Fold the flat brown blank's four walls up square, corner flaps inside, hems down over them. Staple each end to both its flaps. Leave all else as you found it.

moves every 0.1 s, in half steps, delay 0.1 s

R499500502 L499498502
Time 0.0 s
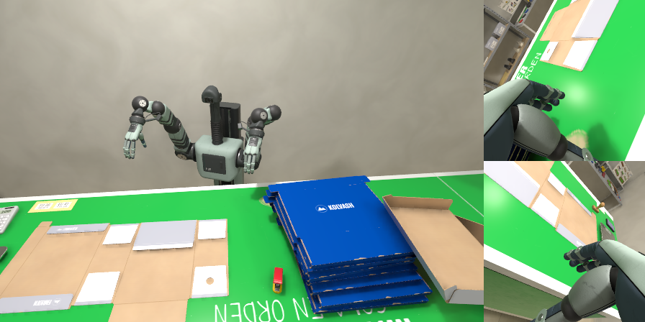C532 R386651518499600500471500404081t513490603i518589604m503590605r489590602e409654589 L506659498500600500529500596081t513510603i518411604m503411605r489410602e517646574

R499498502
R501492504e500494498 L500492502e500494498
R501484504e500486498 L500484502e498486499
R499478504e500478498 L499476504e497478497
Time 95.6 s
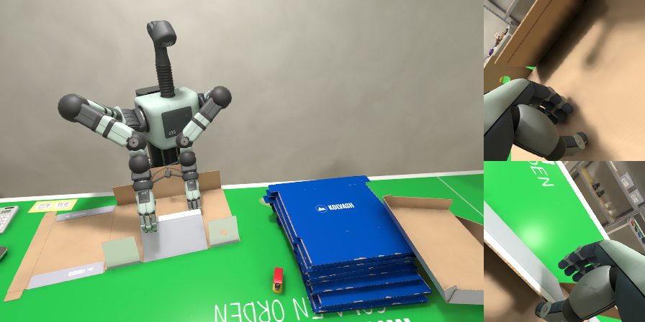C532 R424667423499600500526501403050t513508605i518570606m504571605r490571602e365583467 L447691466500600499473501596029t513481603i517440605m504440604r490436602e478596524

R519466437 L505432506503502500500t499512501i500488501m500488501r500491500
R512452467 L505402506t500514501i500487500m500487500r500488500
R504436495498500499500e497486510 L503398510i500490500m500490500r500490500
R498430506 L503400510t500506500r500495500
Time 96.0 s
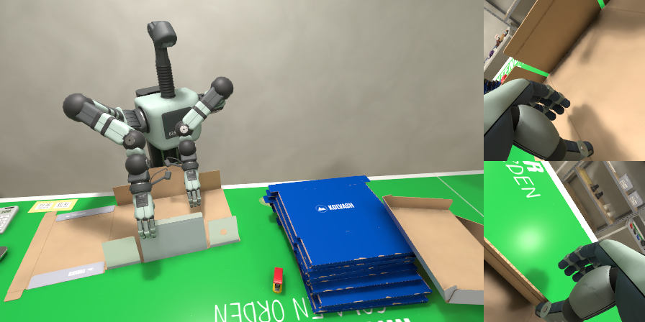C532 R428658411499600501526501403050t513508605i518570606m504571605r490571602e369582468 L449676467500600501474500597055t513494605i517427606m504427605r489426602e480587529

R498436506 L504402505
R500462503 L506404502502502501500
R502488501 L506412502t500501500e506466532
L504444501e504482518
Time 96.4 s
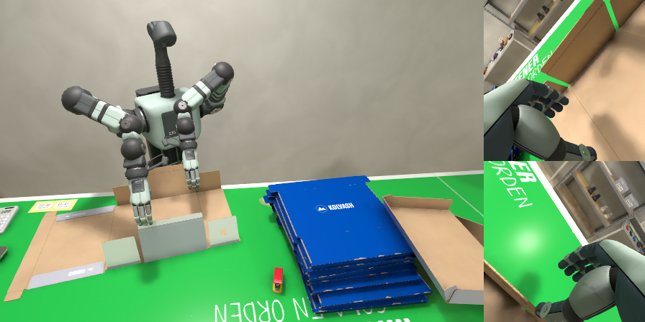C532 R427647412500600500526500403050t513508605i518570606m504571605r490571602e368578471 L449655467500600501474499597061t512497605i517424606m504424605r489423602e481575538

Le500496503
L499498504
hold
hold
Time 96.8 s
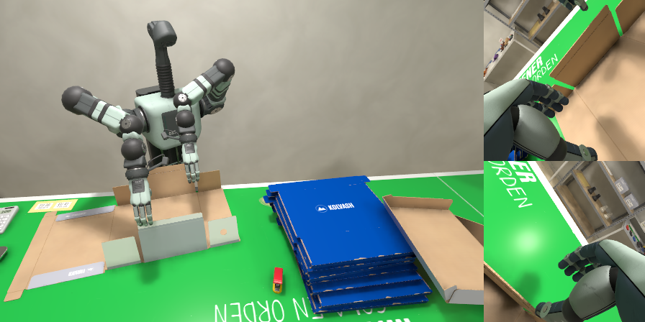C532 R428647412499600500526500403050t513508605i518570606m504571605r490571602e368577471 L450650467500600501474499597062t512498605i517424606m504424605r489423602e481573541

hold
R502498504 L503500502
R502498504 L505500504
hold
hold
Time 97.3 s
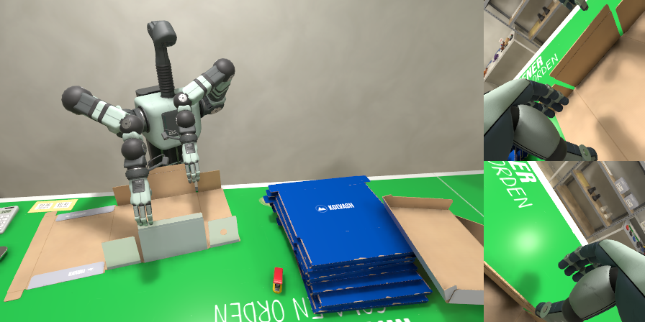C532 R428647412500600500526500403050t513508605i518570606m504571605r490571602e368577471 L450650467500600501474499597062t512498605i517424606m504424605r489423602e482573541

hold
R493520512485500497500
R489540522470500493500
R492546514473500493500
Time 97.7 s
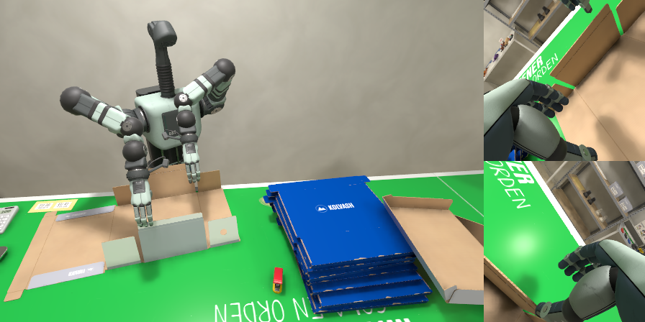C532 R427651413501600493526493404050t513508605i518570606m504571605r490571602e366578471 L450651467500600501474499597062t513498605i517424606m504424605r489423602e482573541

R499546502482500494500
R502548494488500496500
R507544488488500496500 L503500502
R510532470490500497500
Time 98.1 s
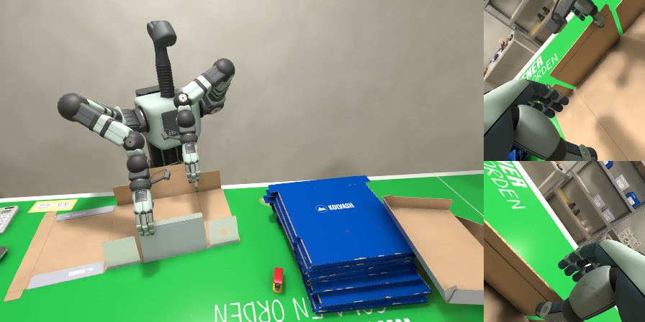C532 R427662411506597478525477406050t513508605i518570606m504571605r490571602e365583467 L450651467500600501474499597062t513498605i517424606m504424605r489423602e482573541

R515516449493500500500
R517504436
R518502431e529530481
R520508433
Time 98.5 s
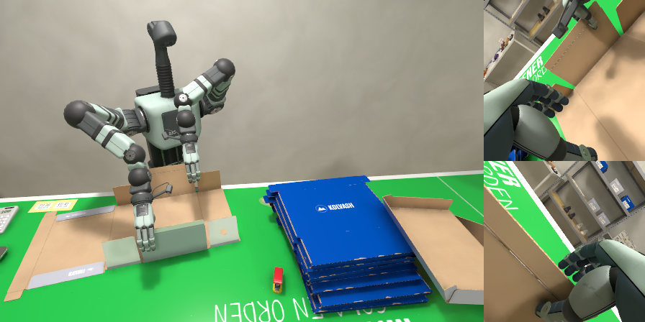C532 R430665399506597475525475407050t513508605i518570606m504571605r490571602e370587464 L450650467500600501474499597062t513498605i517424606m504424605r489423602e482573541

R518516439
R510512465
R502500497498500499500
R491482536
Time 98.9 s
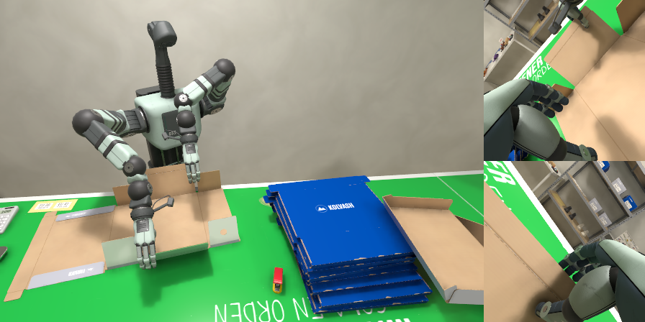C532 R433668388506597475525475406050t513508605i518570606m504571605r490571602e376593461 L451651467500600501474499597062t512498605i517424606m504424605r489423602e482573541

R483470567500500500500
R478474588506500502500
R477478590510500503500
R484460563515500503500
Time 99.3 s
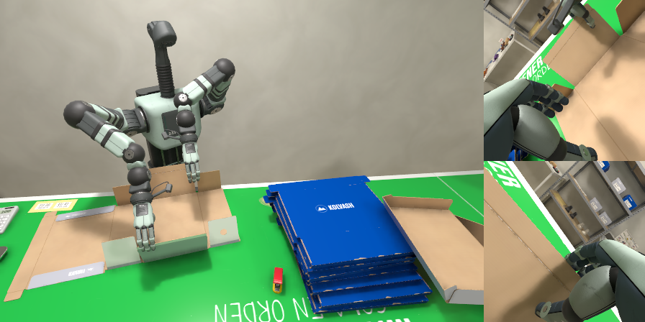C532 R429662405505598479525478406050t513508605i518570606m504571605r490571602e367585466 L450650468500600501474499597062t513498605i517424606m504424605r489423602e482573541

R494440532516500505500
R497430520516500505500
R499430519515500503500
R498456513510502503500
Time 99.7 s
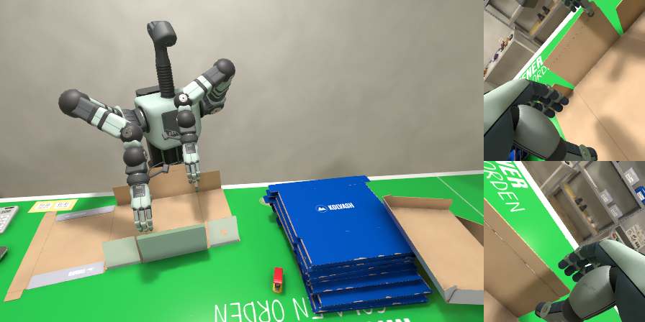C532 R427650410503599489526489404050t513508605i518570606m504571605r490571602e365580470 L450651467500600501474499597062t513498605i517424606m504424605r489423602e482573541

R500484507
hold
hold
hold
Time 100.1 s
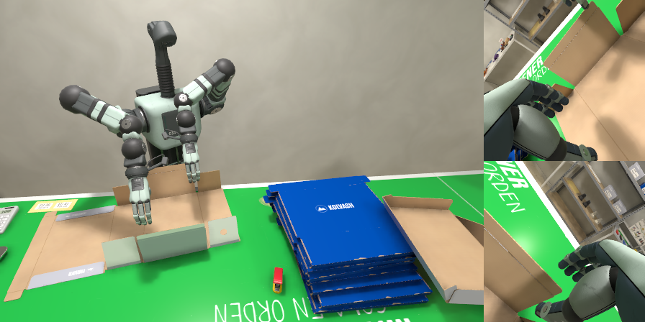C532 R427647411502600492525492403050t513508605i518570606m504571605r490571602e365577472 L450650467500600501474499597062t513498605i517424606m504424605r489423602e482573541

hold
Rt500499500i500501500m500499500
Rt500495500i499506500m500490496r500495499
Rt500489500i497513500m500475483r500477490
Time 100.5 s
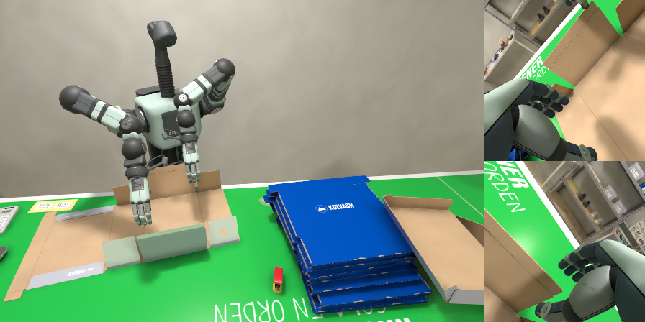C532 R427647411502600492525492403050t512507605i517572606m504568605r490570602e365577472 L450650467500600501474499597062t513498605i517424606m504424605r489423602e482573541

Rt500484499i496516499m501470468r501464471
Rt500486499i496512498m502478466r502471459
hold
hold
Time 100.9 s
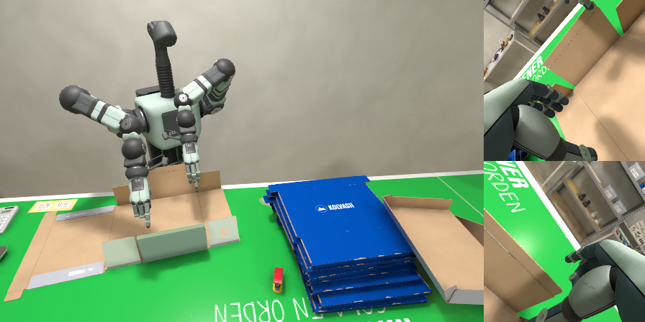C532 R427647411502600492525492403059t512491604i513588604m505537571r491534567e365577472 L450651467500600501474499597062t513498605i517424606m504424605r489423602e482573541

Rm500499495r501499494
Rt500499500m500500496r500501496
Rr500501497 Li500499500
Lt500503500i500496500m500498500r500499500
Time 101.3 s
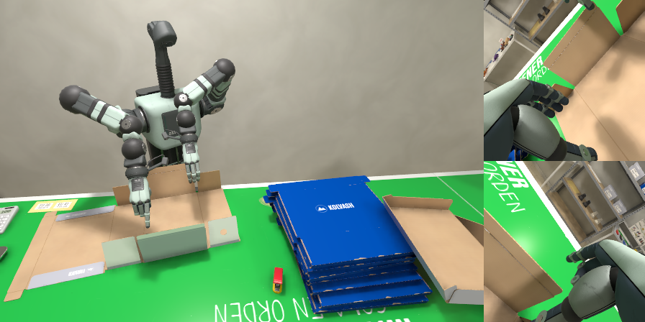C532 R427647411502600492525492403061t512489603i513589604m505536563r492534556e365577472 L450651467500600501474499597062t512498605i517423606m504424605r489423602e482573541

Lt500507500i500492500m500493500r500495500
Lt500510499i500491499m500489500r500492500
Lt500509498i500492498m500489499r500492500
Lm500493500r500493500
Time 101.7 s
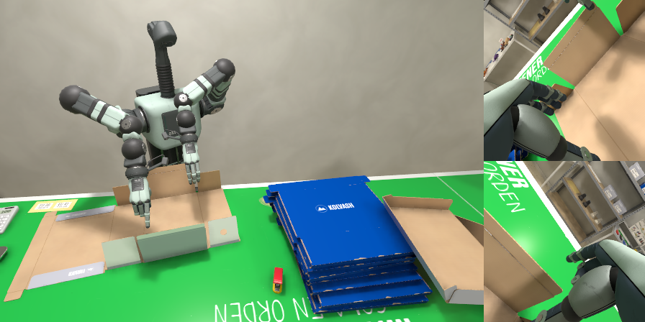C532 R427647411502600492525492403061t512489603i513589604m505536562r492534556e365577472 L450651467500600501474499597081t512508604i518414605m504413605r489416602e482573541

Lt500503499m500497500r500494500
hold
hold
hold
R463496486506494509500t500502501i500498501e483512493 L521490508505488504500t500492502i500507502m500503500r500503500
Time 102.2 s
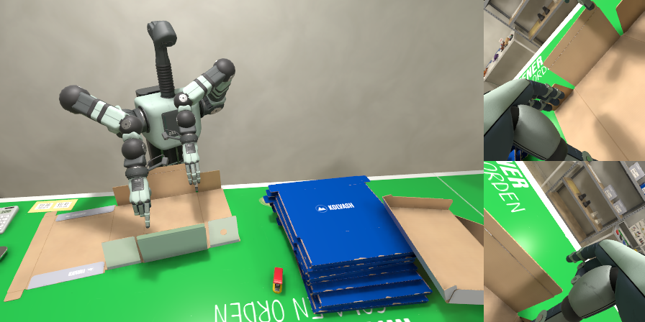C532 R427647411502600492525492403061t512489603i513589604m505536562r492534556e365577472 L450651467500600501474499597081t512511603i518411604m504410605r489410602e482573541

R428496467515488516500t500506501i500495501 L541480512511474508500t500489502i500510502m500506500r500506500
R411496462520486517500t500509501i500492501 L545478513513470512500t500486501i500512501m500509500r500509500
R410496464519486514500t500511501i500490501 L544478515513470512500t500495500i500510500m500510500r500510500
R412496468519484509500t500509500i500490500 L546478519513472512500t500497500i500502500m500510500r500510500
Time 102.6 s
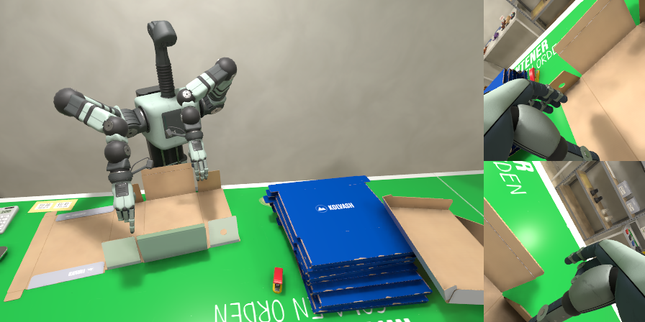C532 R414647406493600502532504405054t512494604i513583605m505536562r492534556e360579471 L457647469494600507460491591069t512500605i518421606m504416605r489416602e484572543

R411496472516482505500t500506499i500489500 L547478520512472514500t500497500i500502500m500505500r500504500
R409496476513480502500t500505499i500495500 L546478519511470515500t500498500i500499500m500499500r500503500
R409496476513478499500t500503500i500495500 L541478518511470515500t501488500i500506500m500501500
R408494477508476496500t500504500 L541476518511472515500t500499500i500499500r500501500
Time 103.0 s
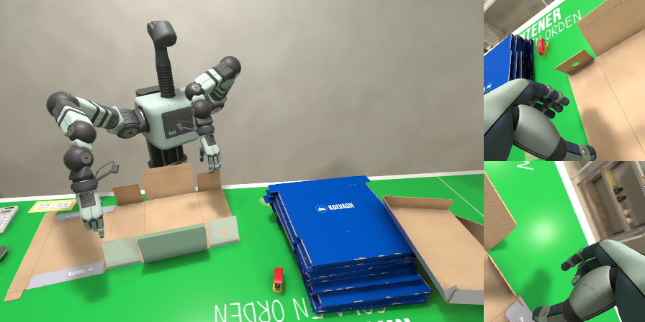C532 R394646399488598513544517412037t512504605i513571605m505536562r492534556e353582471 L467643472481597514442478578059t512496605i517425606m504424605r489424602e488571546

R405496480505476494500i500498500 L540476519511472515500t500498500i500500499m500502500r500501500
R406496483501478491500t500503500 L539478521510472517500t500504500m500502500
R405494485497478490500i500496500 L539478521510472517500i500501500
R403492486491476489500t501510499i501489499m500500498r500500498 L539476521509472519500e509498511
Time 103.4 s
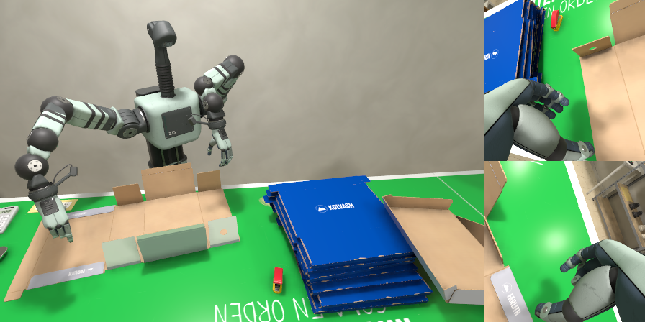C532 R373646394490598516560519422032t512508605i513569605m505536562r492534556e347586471 L475637476466593516430464562054t513493605i518426605m504425605r489426602e492571548

R405494488487476488500t500501500i500501500m500501500r500499500 L537476520509474519500e506496512
R407494492483478490500m500500501r500500501 L536476522507474518500e507496510
R413494493481482491500m500500501r500500501 L535476520506474519500e506494512
R447494498488490493500 L536476522507474520500e507496510
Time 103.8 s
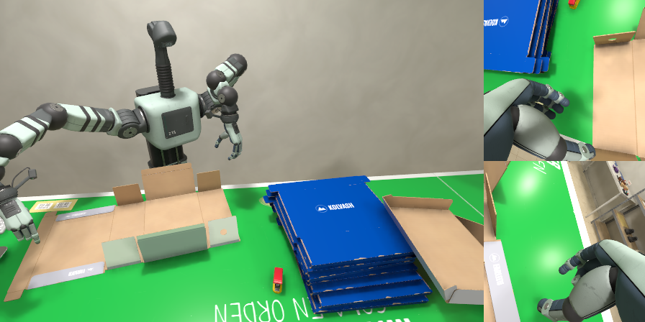C532 R350645389498600504575504435029t513511605i513568605m505537562r492534556e338593472 L484632480449585512425449541055t513494605i517427606m504426605r489426602e495570553

L536476522506474522500e509498509
R502498504499500502500 L536478522506474522500e509498511
L536478522506474522500e509500511
L533474522505474521500e509500511
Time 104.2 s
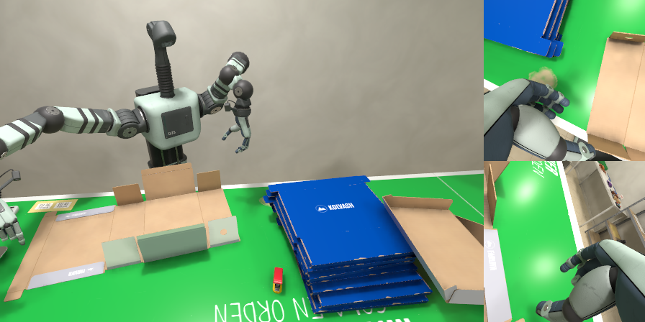C532 R346645389500600500577500437030t512510605i513569605m505537562r492534556e337594472 L491626483434575503428435523055t513494605i517427606m504426605r489426602e498569556

L531474522503476522500e511500513
L531474522503476522500
L532474521503476522500
L533476522502476524500
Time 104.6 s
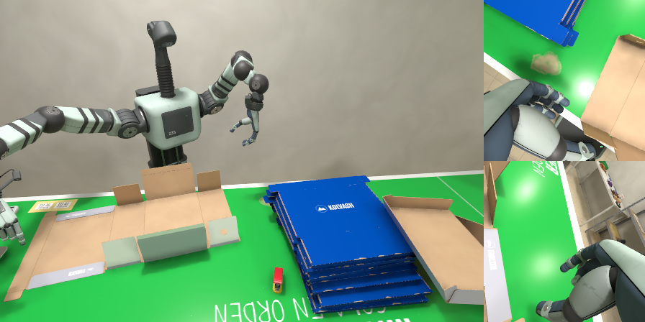C532 R346645389499600500577500437030t512510605i513569605m505537562r492534556e338594472 L497621486424564493435424509055t513494605i517427606m504426605r489426602e500569559

L533476522501476526500
L533474522501476526500e517504517
L531474522501476526500
L531472522501478526500
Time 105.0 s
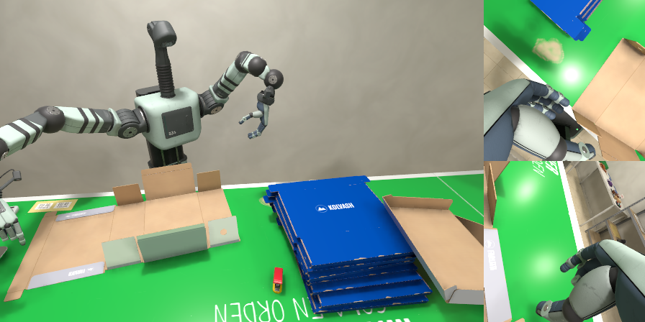C532 R346645389499600500577501437030t512510605i513569605m505537562r492534556e338594472 L505614490415547476452412495055t513494605i517427606m504426605r489426602e506570564

L532472524500478524500
L531472522498478526500
L529474521498480526500
L519486514499488514500
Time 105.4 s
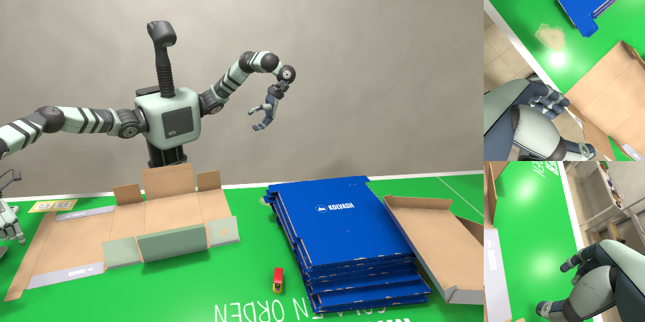C532 R346645389499600500577501437030t512510605i513569605m505537562r492534556e338594472 L511608493413532463469405489055t513494605i517427606m504426605r489426602e509572567

L507496508499496504500
hold
hold
hold
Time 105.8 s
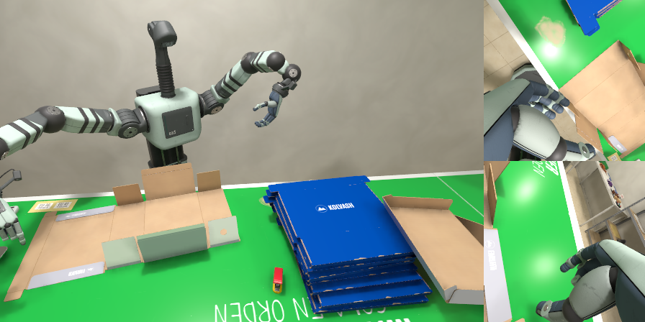C532 R346645389499600500577501437030t512510605i513569605m505537562r492534556e338594472 L513606494413526458477403488055t513494605i517427606m504426605r489426602e510572569

hold
hold
R502496507
hold
hold
